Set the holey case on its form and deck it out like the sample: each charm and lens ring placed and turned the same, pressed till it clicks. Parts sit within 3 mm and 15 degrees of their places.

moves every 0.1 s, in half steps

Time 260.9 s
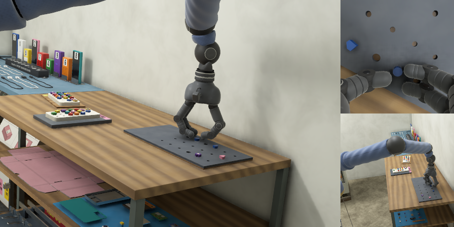C513 R532603625500600500408499539016t500480659i515519660m485518660e516471524

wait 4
R498496499
hold
hold
hold
R498498499t500504500i500495500m500495500
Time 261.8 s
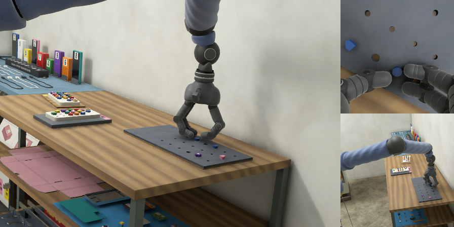C513 R531603625500600501408499539016t500480659i515519660m485518660e516471524

hold
Rt500504500i500495500m500495500
Rt500504500i500495500m500495500
Rt500499500i500499500m500495500
Rt500499499m500495500
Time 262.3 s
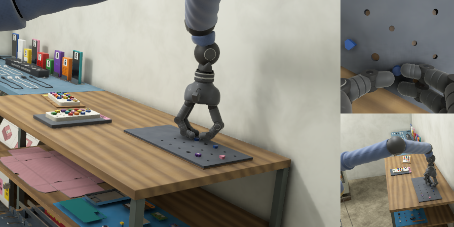C513 R531603625500600501408499539006t500484660i515514661m485511660e516471524

Rt500502499i500498499m500500499
Rt500503498m500500499
Ri500497499
hold
hold
